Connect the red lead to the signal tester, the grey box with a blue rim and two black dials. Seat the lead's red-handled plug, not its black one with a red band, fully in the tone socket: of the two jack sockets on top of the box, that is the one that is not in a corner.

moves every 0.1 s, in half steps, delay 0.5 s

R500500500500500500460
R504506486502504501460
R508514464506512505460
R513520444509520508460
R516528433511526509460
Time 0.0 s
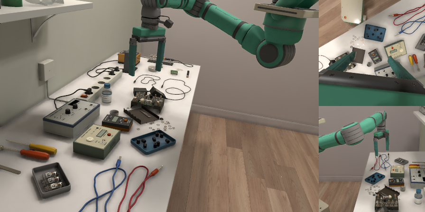C523 R495582521500600500428500431128e545518604

R518530432514530511480
R517530439515530510500e451504425
R515528445515530508500e448522424
R514530448515530508500e455510419
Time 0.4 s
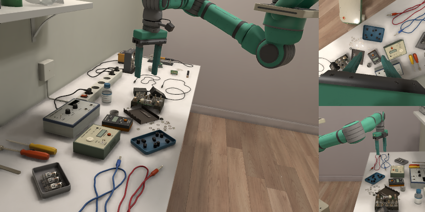C523 R496584516498600503424500436058e543516601

R514528450517532508500
R513528452518532505500
R512528455518530503500
R512528455516530504500
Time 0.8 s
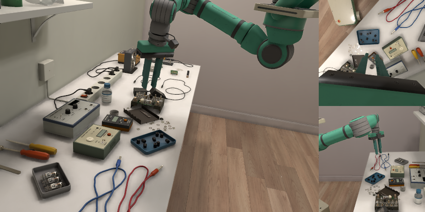C523 R500591501492599515411500454028e534513586

R512530455518530503500
R512530457518530503500e484504403
R512530457517530501500e489508405
R512530457516530499500
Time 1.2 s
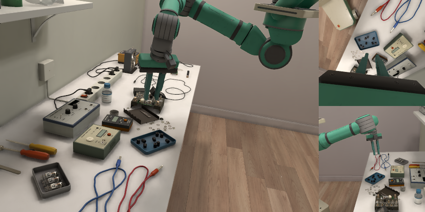C523 R503597491493595530403501477028e526514566

R512536455518530497500
R512536455518530497500
R512540455518530497500e497538413
R512542457518530497500e506532413
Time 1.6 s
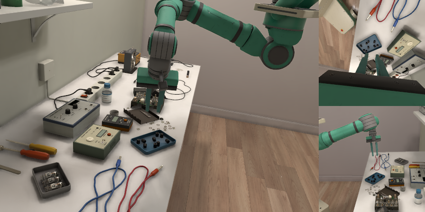C523 R506604481500590543400500500028e521516546

R513546452515530495500e510532407
R512552450515530494500e511550411
R511556451515528494500e512568421
R510560455513524494500
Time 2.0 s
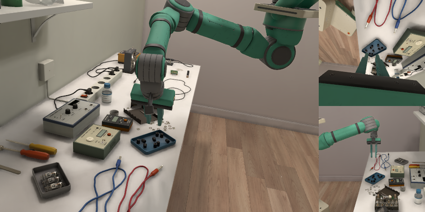C523 R509612471514583554403501523028e519524526

R509552466507518496500
R506540477
R503524489500502500500
R501510496
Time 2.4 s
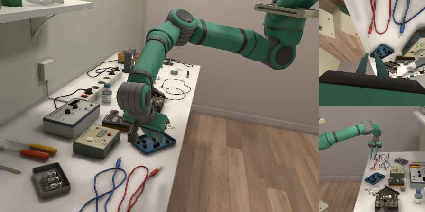C523 R511623460530575559411500545028e521533506

hold
hold
R499520498500500500493
R501542496
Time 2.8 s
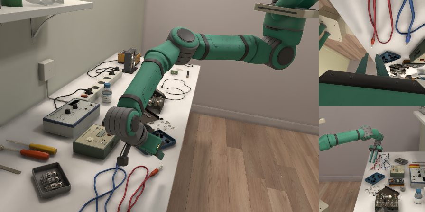C523 R513633454539571559416500555028e523546494

R503554495
R501550498
R502538499
R502524499
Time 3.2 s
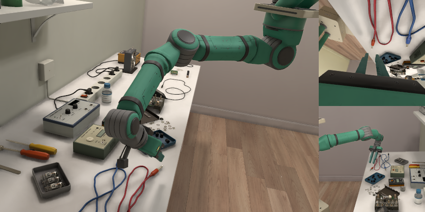C523 R513634454539571559417500555025e524548493

R501512498
R501506498
R502506499
R500508500
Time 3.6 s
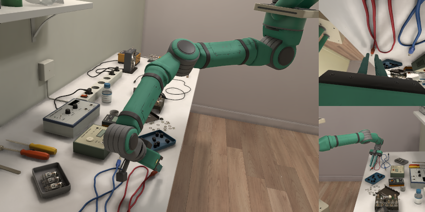C523 R513645453539570559417500555021e525555490

R500508500
hold
hold
R501500502500500500479
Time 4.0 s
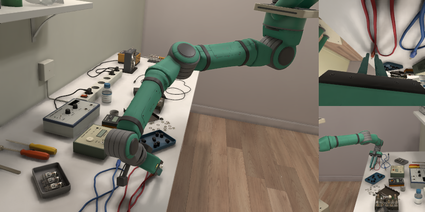C523 R514647452539571559417500555021e526558489

hold
hold
hold
hold
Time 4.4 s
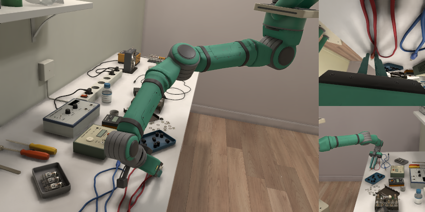C523 R514649452539571559417500555021e526559489

hold
R495476504499500502500
R490450509495502504500
R478430517490506507500
R468424526484508511500
R461426537479510514500e475410593
R454432543477512515500
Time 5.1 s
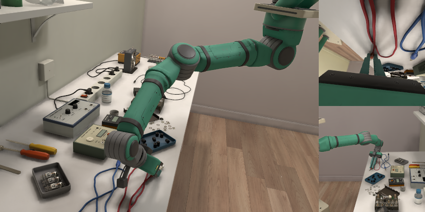C523 R514648453539571559416500555013e526559489

R451440546476514518500
R449448546476514518500
R450456548477514519500
R450462548477512521500
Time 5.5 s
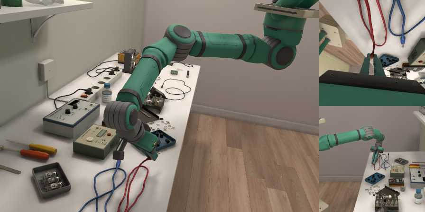C523 R508633457536579550419499558013e521545501

R452466550477512521500
R454470549477514521500
R454474549478514523500
R456476548480512523500e522490602
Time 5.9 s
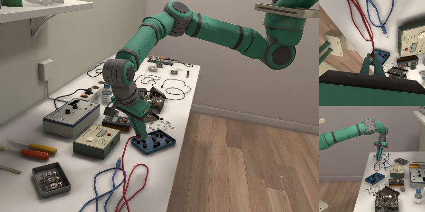C523 R497621467528591532425500566013e518528524

R458480548480512523500e523500600
R459484545480514523500e526506596
R466486539483512522500e522518583
R474490531488508516500e518516561
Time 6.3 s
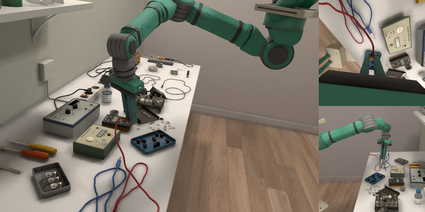C523 R487614478514598513432500573013e520518547

R484494517495504510500
hold
hold
hold
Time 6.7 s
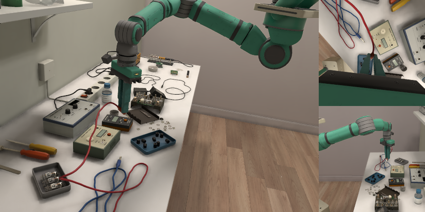C523 R478610488498600498440501580013e526516569

hold
hold
hold
hold
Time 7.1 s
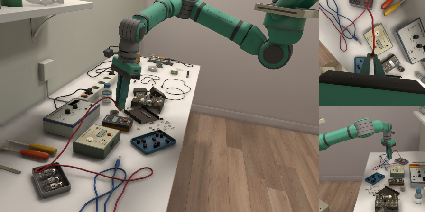C523 R475609491491599494442500581013e528518577

R487496514494504508500
R474494533488508516500
R464492546484512523500
R458494550483512528500
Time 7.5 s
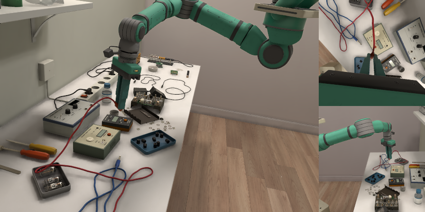C523 R475609491492599494442500581013e528518577

R455496553484514530500
R454498555484514530500
R452500558484514530500
R449504559484514530500
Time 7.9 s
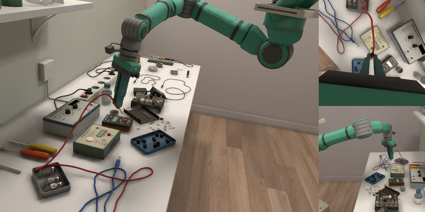C523 R471608495483598489445500584013e531517582

R443510561486512531500
R443514563488512531500
R452514556488510524500
R462512542492508517500
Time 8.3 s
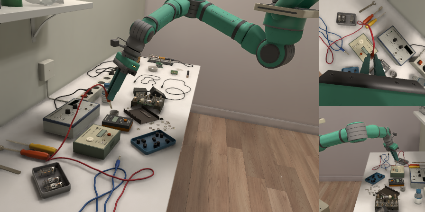C523 R461607507461590480454499589013e540518597

R477508521497504509500
R492502507499502504500
hold
R502500499
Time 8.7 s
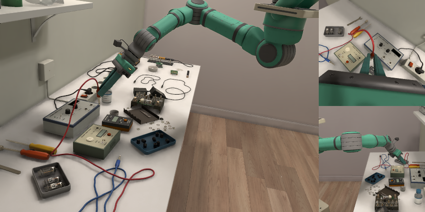C523 R449610520441577476463500593013e547527610

hold
hold
hold
hold
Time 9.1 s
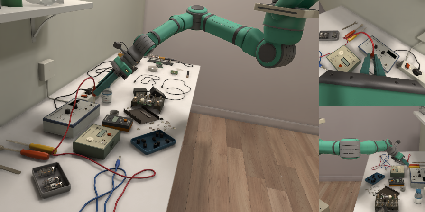C523 R445611524435572476465500594013e550534614

R480508518e498500499
R460520535499502502500e498512499
R453530539
R457536538499502504500
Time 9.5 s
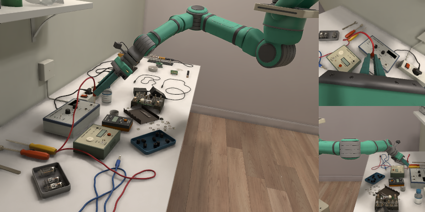C523 R445611524435572476465500594013e550534614

R472532525
R489524512501500502500
R499518502
R499514502
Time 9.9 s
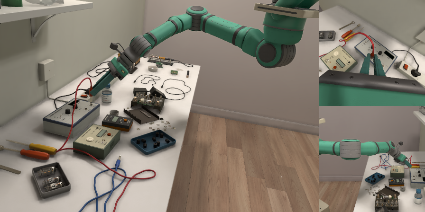C523 R439614529435572476466501594013e550535614

R500510500
R500510500
R501510498
R501508496
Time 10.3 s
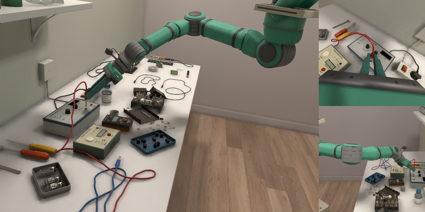C523 R434621533434571476466500594013e549541614

R503506495
hold
R500506500
R497506505e499490498
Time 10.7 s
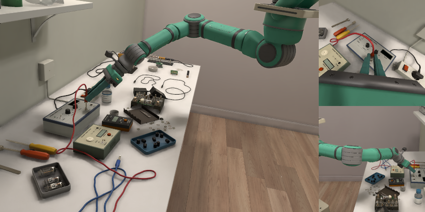C523 R434623533434571476466500594013e549543614

R498506507
R498508507
R498506501
R499504498
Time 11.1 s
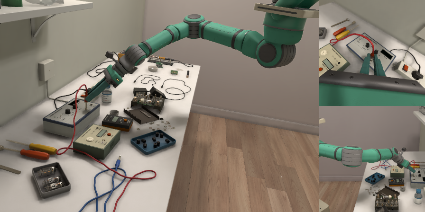C523 R434623533433570477467499594013e549545614

R499502498
hold
hold
hold
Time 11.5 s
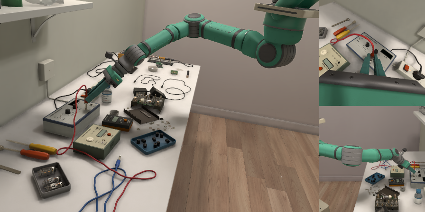C523 R434624534434571475466501594013e549544614

R500506500
R500514500
R500518500
R500518500
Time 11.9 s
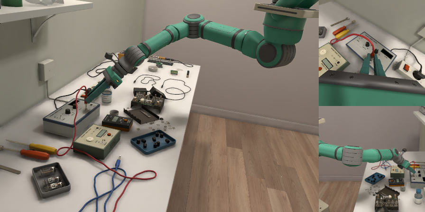C523 R434625534434571476466500594013e548544614

R500518500
R500520500
R500522500
R500522500
